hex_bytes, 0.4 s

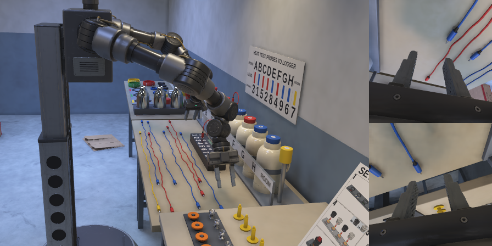R 184 616 1197, 16 85 -51, 99 -10 14, 42. L 61 596 1942, -18 91 37, -93 -3 -37, 42. Base. Camera 1460, 1 31 95, 100 -5 0

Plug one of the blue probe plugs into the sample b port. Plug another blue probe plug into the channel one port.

7987039CD87E6807109F38A79B9A2393F5339559E6800800800
